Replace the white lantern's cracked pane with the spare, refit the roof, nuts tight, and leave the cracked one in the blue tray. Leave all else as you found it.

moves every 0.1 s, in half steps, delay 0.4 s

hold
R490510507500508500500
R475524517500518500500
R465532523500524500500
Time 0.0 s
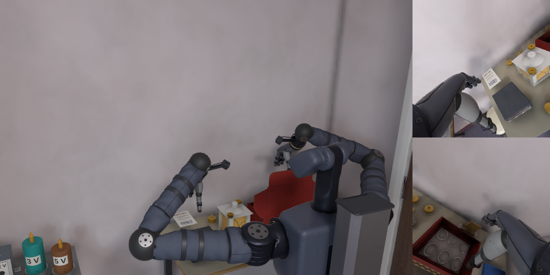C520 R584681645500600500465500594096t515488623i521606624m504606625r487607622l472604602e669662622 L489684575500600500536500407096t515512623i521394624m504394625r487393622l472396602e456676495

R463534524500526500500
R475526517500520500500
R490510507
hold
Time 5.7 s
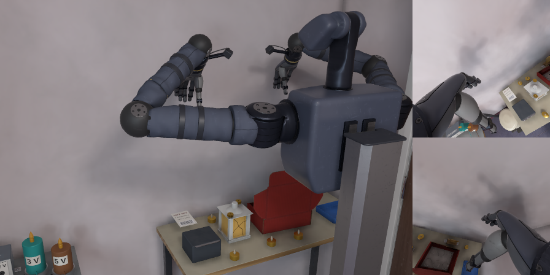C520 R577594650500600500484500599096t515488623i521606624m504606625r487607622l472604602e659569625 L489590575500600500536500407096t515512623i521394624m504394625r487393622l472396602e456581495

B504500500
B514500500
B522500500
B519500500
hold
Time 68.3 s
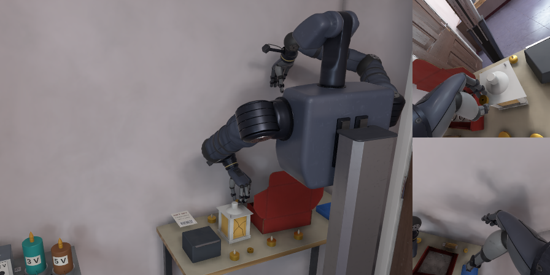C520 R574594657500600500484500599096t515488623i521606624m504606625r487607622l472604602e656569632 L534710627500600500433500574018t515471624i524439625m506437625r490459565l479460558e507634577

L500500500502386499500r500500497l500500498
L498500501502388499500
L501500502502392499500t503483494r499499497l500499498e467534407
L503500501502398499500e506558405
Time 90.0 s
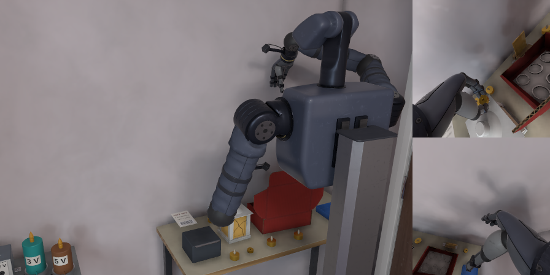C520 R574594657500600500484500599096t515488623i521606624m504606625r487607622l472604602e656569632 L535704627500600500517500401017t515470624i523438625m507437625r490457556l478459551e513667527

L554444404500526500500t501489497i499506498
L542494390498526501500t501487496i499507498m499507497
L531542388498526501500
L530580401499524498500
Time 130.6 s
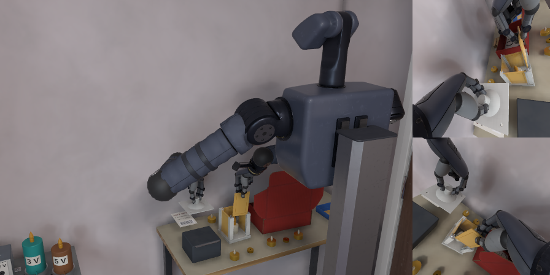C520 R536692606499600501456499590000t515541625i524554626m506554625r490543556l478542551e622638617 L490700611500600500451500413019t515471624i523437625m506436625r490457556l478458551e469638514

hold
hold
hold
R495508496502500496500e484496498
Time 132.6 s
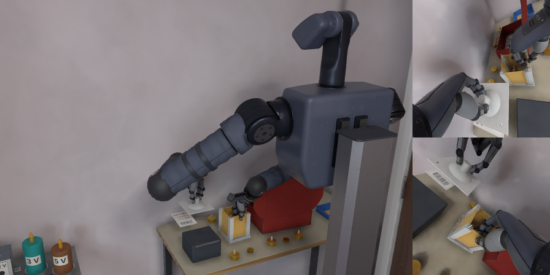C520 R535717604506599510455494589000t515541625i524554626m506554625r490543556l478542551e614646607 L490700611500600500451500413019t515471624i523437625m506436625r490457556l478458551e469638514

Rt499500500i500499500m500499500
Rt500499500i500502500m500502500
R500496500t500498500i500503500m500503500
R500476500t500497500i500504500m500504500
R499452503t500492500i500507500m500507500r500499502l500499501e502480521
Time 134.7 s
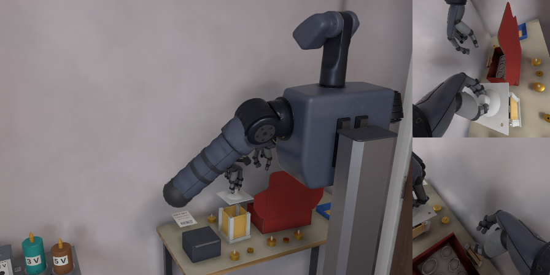C520 R564679653500600500429500570030t515525625i524569626m506569625r490540566l478539560e660612631 L530692613501600500452500412019t515471624i523437625m506436625r490457556l478458551e479649523

hold
hold
hold
hold
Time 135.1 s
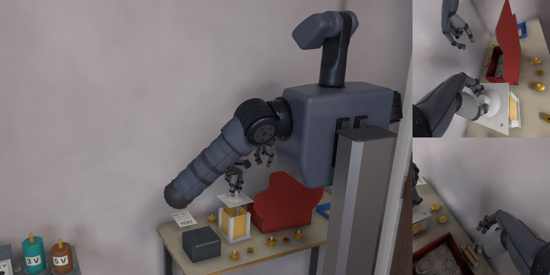C520 R564678655500600500428500570030t515525625i524569626m506569625r490540566l478539560e661610631 L530693613501600500452500412019t515471624i523437625m506436625r490457556l478458551e480649523

R501500497
hold
hold
hold
L501512497501498502500
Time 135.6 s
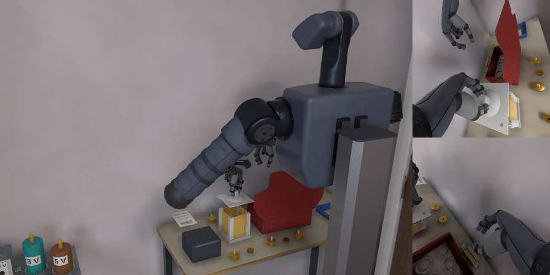C520 R564679655500600500428500570030t515525625i524569626m506569625r490540566l478539560e661611631 L530693613501600500452500412019t515471624i523437625m506436625r490457556l478458551e480649523

L501524497501496502500
L501534497501498502500
L500536500
L500532500
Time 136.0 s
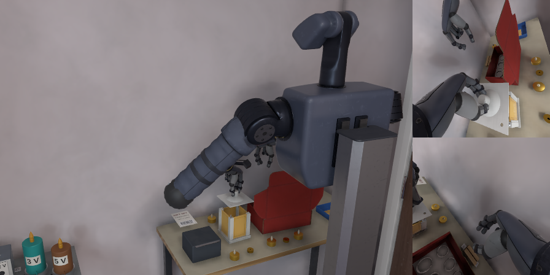C520 R565679654500600500428500570030t515525625i524569626m506569625r490540566l478539560e661611631 L530694613501600500452500412019t515471624i523437625m506436625r490457556l478458551e480650522

L500522500
L500514500
L502508499
L500508500
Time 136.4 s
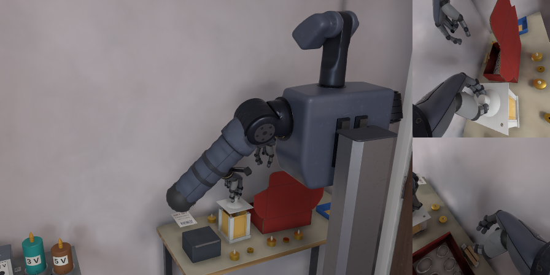C520 R565679654500600500428500570030t515525625i524569626m506569625r490540566l478539560e661611631 L530701613500600500453500412019t515471624i523437625m506436625r490457556l478458551e482651521

L500508500
hold
hold
L500500500
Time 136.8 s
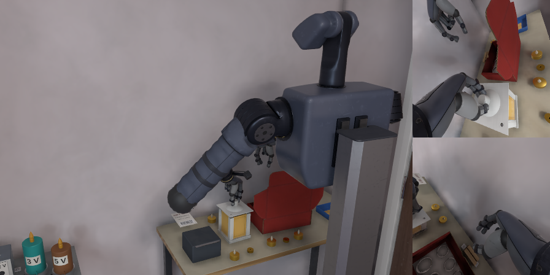C520 R565679654500600500428500570030t515525625i524569626m506569625r490540566l478539560e661611631 L530704613500600501453500412019t515471624i523437625m506436625r490457556l478458551e483652521

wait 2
L500502500
L500508500
L500510500
L500506500
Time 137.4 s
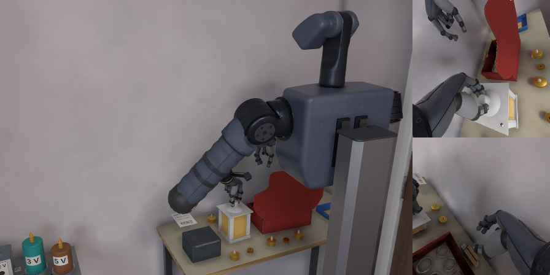C520 R565679654500600500428500570030t515525625i524569626m506569625r490540566l478539560e661611631 L530705613500600500453500412019t515471624i523437625m506436625r490457556l478458551e483652521

hold
L500502500
hold
hold
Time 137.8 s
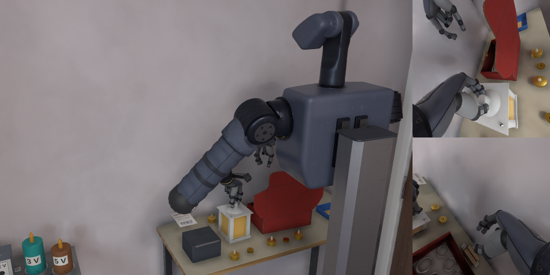C520 R565679654500600500428500570030t515525625i524569626m506569625r490540566l478539560e661611631 L530706613500600500453500412019t515471624i523437625m506436625r490457556l478458551e483653521

Lt501492498i499504499m500503499
Lt500497500i500502500m500501500
Lt500501500i500499500m500499500
L500498500t500502500i500498500m500498500
L499478498t500503500i500496500m500496500
L503454493t500504500i500496500m500496500
L512436468500498500500t500511500i500489500m500489500r500501502l501502502
L525432440500496500500t501511500i500488500m500488500r500502506l501503503
L549456419500494500500r500501504l500502505
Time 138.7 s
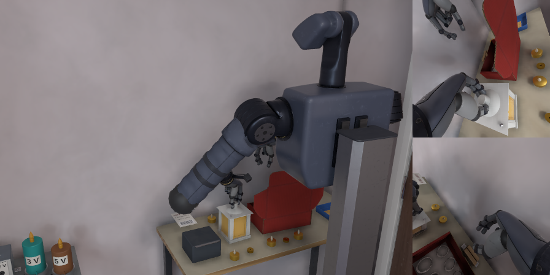C520 R565679654500600500428500570030t515525625i524569626m506569625r490540566l478539560e661611631 L530705613500600500453500412024t514473625i524434625m506434626r490457556l478458551e483652521

L574488417498492501500
L592526436498492501500r500500502l500500503
L602552466500492500500t500501500
L606568489499494498500r500500502l501500502
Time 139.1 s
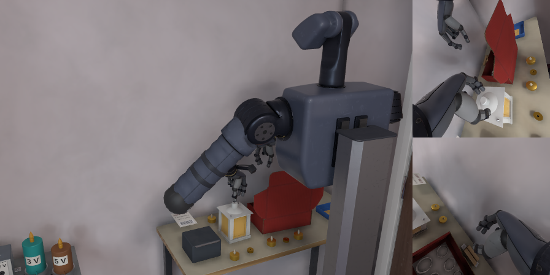C520 R565679655500600500428500570030t515525625i524569626m506569625r490540566l478539560e661611631 L536692602500600501455501411048t515484625i524422625m506421626r490459561l479461554e481651514

L604574505500494500500r500500502
L600578517500494500500r500500502l500500502
L596578525500494500500r500500502
L585578527500496500500r500501501l500500501
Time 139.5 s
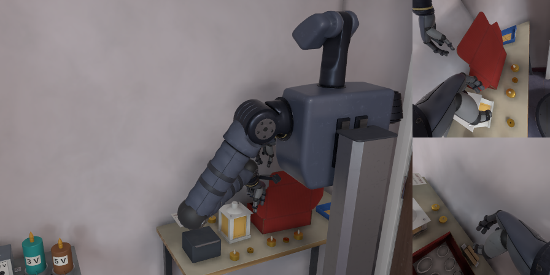C520 R565679654500600500428500570030t515525625i524569626m506569625r490540566l478539560e661611631 L557702593500600500461500408050t515486625i524421625m506420626r490459563l478461558e496661509

L571578527500496500500r500501501
L544568519r500501501
L517552508
L501530502
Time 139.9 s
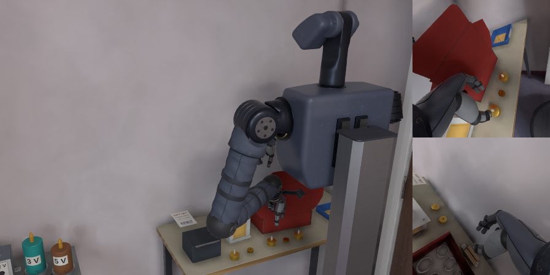C520 R565679654500600500428500570030t515525625i524569626m506569625r490540566l478539560e661611631 L577719597500600500465500406050t515486625i524421625m506420626r490459565l478461560e517669513

hold
hold
hold
hold
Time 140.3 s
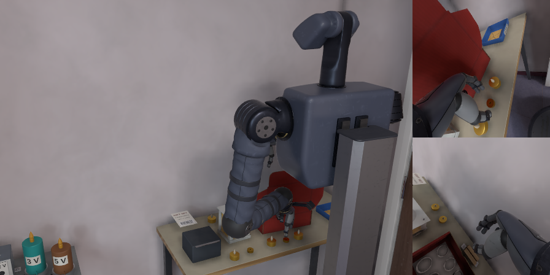C520 R565679655500600500428500570030t515525625i524569626m506569625r490540566l478539560e661611631 L583730600500600499465499406050t515486625i524421625m506420626r490460566l478461560e524671516

L498512501t500495500i500505500m500505500
L496524501
L497530499t500495500i500505500m500506500
L498532501t500496500i500505500m500505500
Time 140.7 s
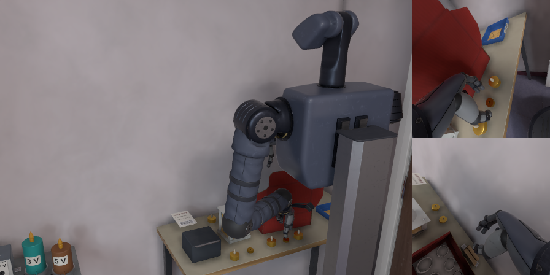C520 R565679654500600500428500570030t515525625i524569626m506569625r490540566l478539560e661611631 L583730600500600500466500406050t515486625i524421625m506420626r490460566l478461560e524671516

L500532500t500498500i500501500m500501500e502500506
L500526500t500493499i500503500m500503499r500500499l500500499e502500506
L499516498t500499500i500501500m500502500r500499500l501500500e501500502
Lt500495499i500504499m500504499r500500499l501500499e502500499
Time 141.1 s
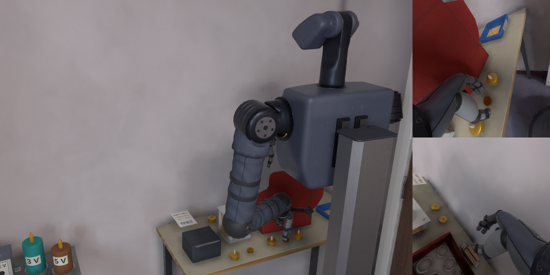C520 R565679654500600500428500570030t515525625i524569626m506569625r490540566l478539560e661611631 L582736600500600500466499406038t515480625i524427625m506427626r490460566l478461560e525671516

Lt500501500i500501500m501500500r500500501l500500501
L500500500i500499500m500499500
Lt500498500i500503500m500503500
Lt500491500i500504500m500506500
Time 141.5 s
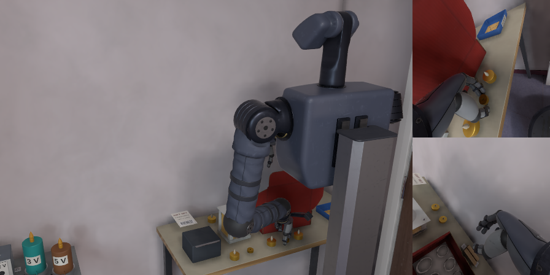C520 R565679655500600500428500570030t515525625i524569626m506569625r490540566l478539560e661611631 L582740600500600500466500406031t515476624i524430625m506430625r490460566l479461559e525671517

Li500504500m500504500
L500500500t500497500i500504500m500504500
Lt500502500i500505500m500504500
Lt500501500i500501500m499500500
Lt500493498i500501499m500500499r500500499l501500499
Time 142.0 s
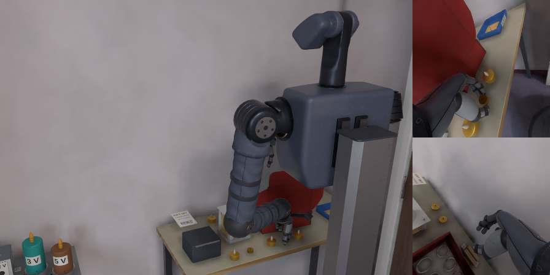C520 R565679654500600500428500570030t515525625i524569626m506569625r490540566l478539560e661611631 L583740600500600500466500406022t515471624i524433625m506434625r490460566l478461560e525671517

Lt501486497i499502499m500503498r500500497l501500497
Lt501488497i499505498m500504498
Lt501493499m500504499r500500497l501500497
Lr500500497l501500497
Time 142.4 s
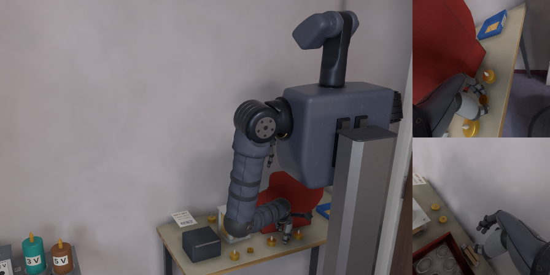C520 R565679654500600500428500570030t515525625i524569626m506569625r490540566l478539560e661611631 L583740600500600500466500406021t515472624i524436625m506436625r490460566l478461560e525671517

Lt501493498m500504499r500500497
Lr500500497l500500498
L500496500t501491497r500500497l500500498
L500470500l500499498
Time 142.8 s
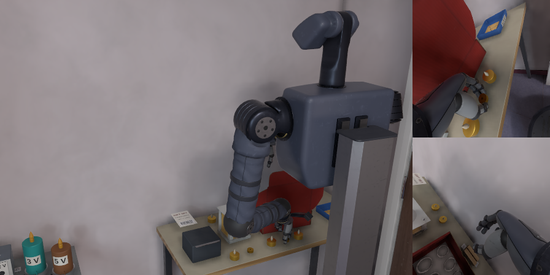C520 R565679654500600500428500570030t515525625i524569626m506569625r490540566l478539560e661611631 L583740600500600500466500406017t515468624i524435625m506436625r490460563l479461557e525671517

L499440498i499506499r500499498l500499498
L488420493502498499500
L473412484500496500500t501490497m500505498r499499498l500499499
L446406473500492500500t501489497i499507498r499499499e450490468
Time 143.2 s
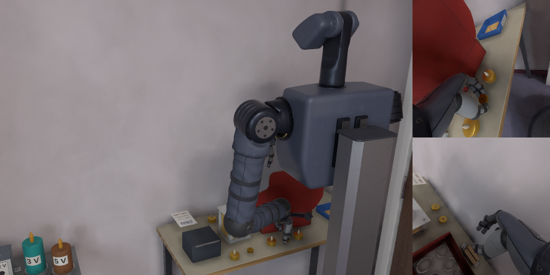C520 R565679654500600500428500570030t515525625i524569626m506569625r490540566l478539560e661611631 L583739600500600500466500406017t515468624i524435625m506437625r491460559l479461554e525671516

L423404465500486500500l500499499e436484458
L409404465500484500500t501488497i499508498m500506498r500498499l500499499
L407404476498482501500
L412400501498478501500
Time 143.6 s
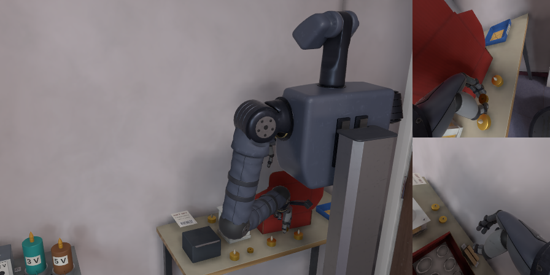C520 R565679655500600500428500570030t515525625i524569626m506569625r490540566l478539560e661611631 L578721598500600500468500405017t515468624i524435625m506437625r490459557l479460552e518669511

L419400530498476501500
L432414567498474501500
L442438597498470501500
L447482612500470500500
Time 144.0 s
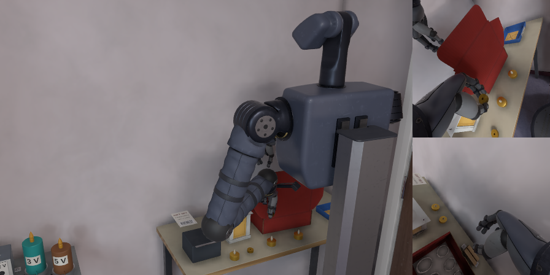C520 R564679654500600500428500570030t515525625i524569626m506569625r490540566l478539560e661611631 L559700592500600501480501402017t515468624i524436625m506437624r490457556l478458551e505665505

L447528612500470500500
L450568591500474500500
L458588567501480502500e511500524
L472582538503488501500
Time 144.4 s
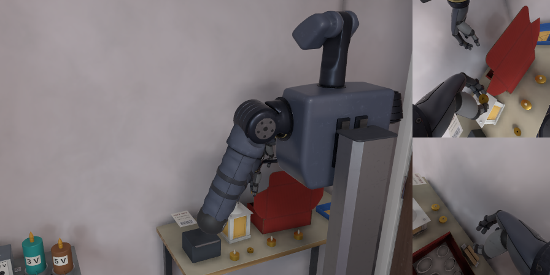C520 R565679654500600500428500570030t515525625i524569626m506569625r490540566l478539560e661611631 L545685608500600500500500400017t515468624i524436625m506437624r490457556l478458551e507666521

L487564513503494501500
L497536502
hold
L502502499t502487496
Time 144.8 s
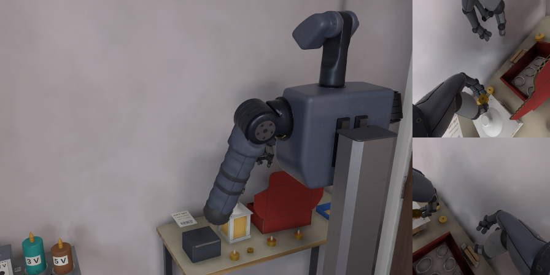C520 R565679655500600500428500570030t515525625i524569626m506569625r490540566l478539560e661611631 L535699625500600499517499402017t515468624i524436625m506437625r490457556l478458551e510666528

hold
hold
hold
L499502503
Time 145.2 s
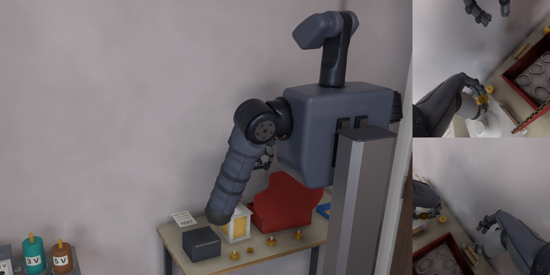C520 R565679654500600500428500570030t515525625i524569626m506569625r490540566l478539560e661611631 L535705626500600500519500402017t515468624i524436625m506437625r490457556l478458551e511667527

L499506503
L501508502
L500508500
L500506500
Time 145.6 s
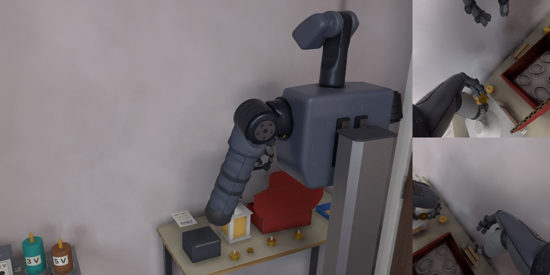C520 R565679654500600500428500570030t515525625i524569626m506569625r490540566l478539560e661611631 L535706626500600500519500402016t515468624i524436625m506437625r490457556l478458551e511667527

L500506500
L502506499
L500506500
hold
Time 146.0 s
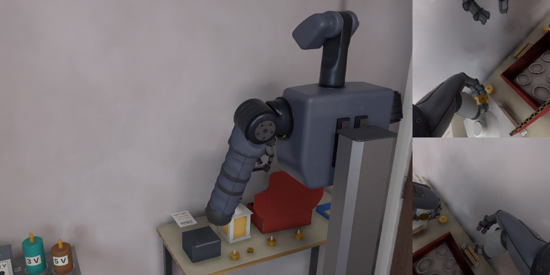C520 R565679654500600500428500570030t515525625i524569626m506569625r490540566l478539560e661611631 L535707627500600500519500402016t515468624i524436625m506437625r490457556l478458551e511667527

L500500500
hold
hold
L500502500t502485495i499508498m499506498
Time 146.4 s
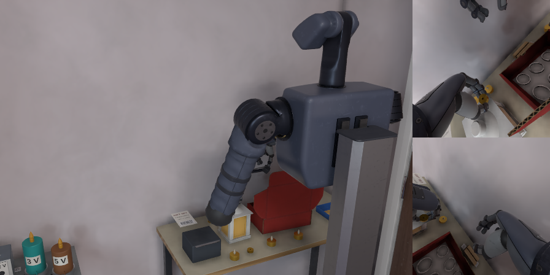C520 R565679654500600500428500570030t515525625i524569626m506569625r490540566l478539560e661611631 L535709627500600500519500402016t515468624i524436625m506437625r490457556l478458551e512667527

L500506500t502482494i498509497m499508497
Li498510497
L500504500500502500500t502482494i498511497m500509497
L501500502500508500500
L501496502500520500500
L502496503500554500500
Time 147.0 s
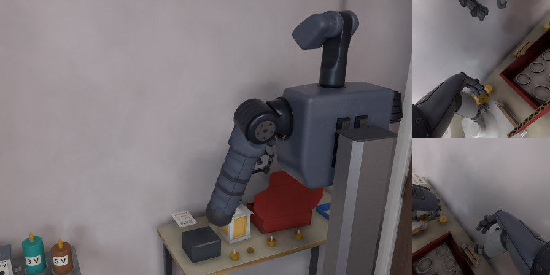C520 R565679654500600500428500570030t515525625i524569626m506569625r490540566l478539560e661611631 L535710627500600500519500402016t515468624i524436625m505438625r490457556l478458551e512667527

L501498502500588500500
L498498501499600498500
L497498499499600498500
L499498498499600498500
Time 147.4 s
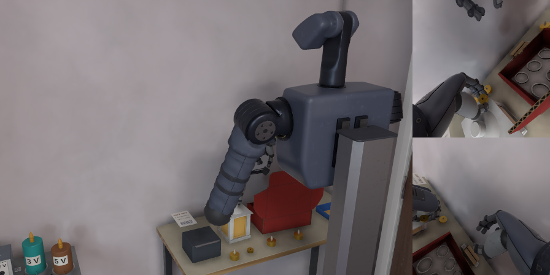C520 R565679654500600500428500570030t515525625i524569626m506569625r490540566l478539560e661611631 L535710627500600500507500400015t516468624i524437625m505438625r490457556l478458551e505664528

L499498498499598498500
L499498498499600498500t500481494e502468571
L499498498499604498500
L499498498499606498500
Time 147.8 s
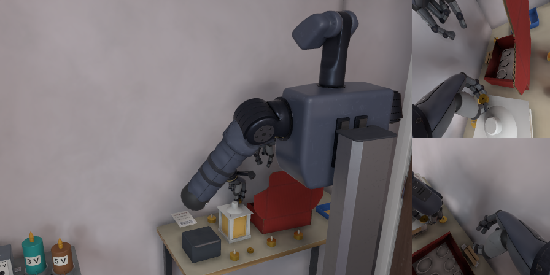C520 R564679655500600500428500570030t515525625i524569626m506569625r490540566l479539560e661611631 L535710627499600500438499421015t517468624i524436626m505439625r490457556l478458551e488652539

L499498498500606500500t500483494m500507496
L501498497500606500500t500484495i499509497m501507497
L501498497498604501500t500485495
L499496498498574501500
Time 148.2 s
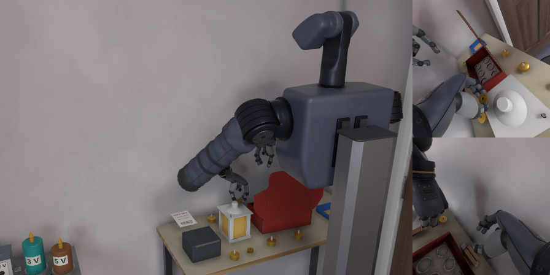C520 R565679655500600500428500570030t515525625i524569626m506569625r490540566l478539560e661611631 L535710627499600500401499485015t516467624i524436626m505438625r490457556l478458551e491645556

L499496498498532501500t502484495
L498498497500508500500
L498498497
hold
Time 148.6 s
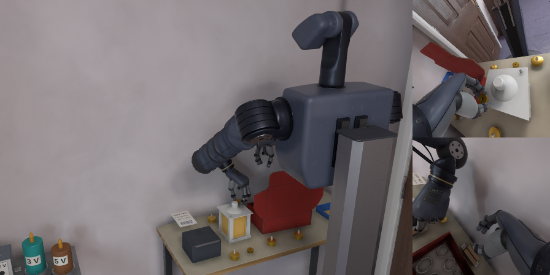C520 R565679655500600500428500570030t515525625i524569626m506569625r490540566l478539560e661611631 L535710628500600500418500557016t514468624i524437625m506438625r490457556l478458551e504638573

hold
L500500500500496500500t502487496i498506498m499506497
L499500498500484500500t501494498i499503499m500503499
L499494498500450500500t500501500i500499500m500499500
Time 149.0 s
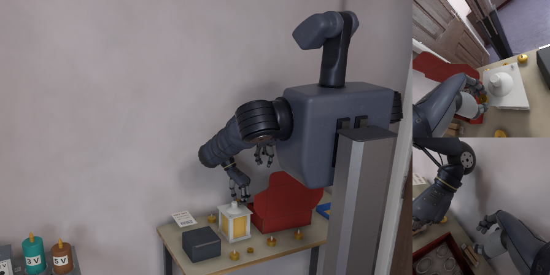C520 R564679654500600500428500570030t515525625i524569626m506569625r490540566l478539560e661611631 L535709627500600500422500563016t514468624i525437625m506437625r490457556l478458551e505637574

L501486497500414500500t501502500i500498500m501498500e431530426
L501484497500394500500t501502500i500497500m500497500e423532407
L501486497502390499500t501503500i500496500m500496500
L502492499502394499500i500498500
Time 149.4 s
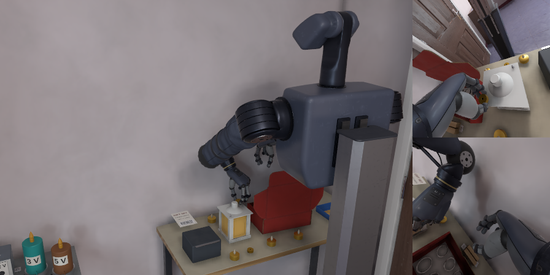C520 R565679655500600500428500570030t515525625i524569626m506569625r490540566l479539560e661611631 L535710628500600500417500555017t513469624i524437625m506437625r490457556l478458551e501639570

L503496501502396499500t500503500m500499500r500502502l500501501
L506498501502396499500r500501504l501502505e503548411
L503498501502396499500t501501500r500503505l500501504e533562416
L500502500503394501500r500501506l500501503
